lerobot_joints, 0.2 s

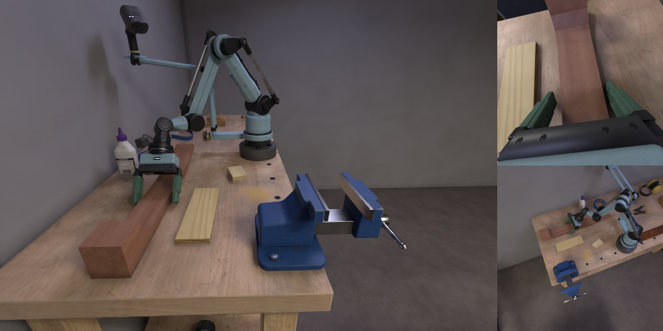R joints 51 40 151 33 66 121, 376 -297 900, 64 0 -77, 1 -100 1, 93. Camera 907 -53 1231, -91 1 -41, 2 100 -1
{"j1.pos": 51.2, "j2.pos": 39.5, "j3.pos": 150.9, "j4.pos": 33.2, "j5.pos": 66.2, "j6.pos": 121.1, "grip.pos": 99}

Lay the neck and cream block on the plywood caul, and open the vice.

{"j1.pos": 51.2, "j2.pos": 39.5, "j3.pos": 150.9, "j4.pos": 33.2, "j5.pos": 66.2, "j6.pos": 121.1, "grip.pos": 61}
